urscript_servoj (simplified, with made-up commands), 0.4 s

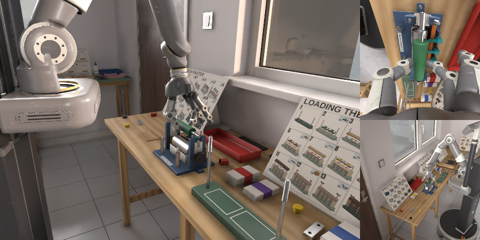R joints -19 27 9 128 -39 33 29, 452 148 140, 9 -15 -98, 95 30 4, 25, tips 0 -26 176, 30 99 175, 0 22 178, -30 99 175. Torso joints 755. Base. Camera 236 -723 463, 21 92 -32, 98 -22 2
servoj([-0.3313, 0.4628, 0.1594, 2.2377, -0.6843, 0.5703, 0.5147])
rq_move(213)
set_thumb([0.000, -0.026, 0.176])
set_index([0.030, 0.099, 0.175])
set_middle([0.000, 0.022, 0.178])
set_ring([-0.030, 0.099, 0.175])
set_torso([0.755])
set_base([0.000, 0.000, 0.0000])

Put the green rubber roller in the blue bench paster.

servoj([-0.3511, 0.4864, 0.1404, 2.2389, -0.7003, 0.5386, 0.5519])
rq_move(237)
set_thumb([0.000, -0.004, 0.167])
set_middle([0.000, -0.013, 0.162])
set_base([0.000, 0.000, 0.0002])
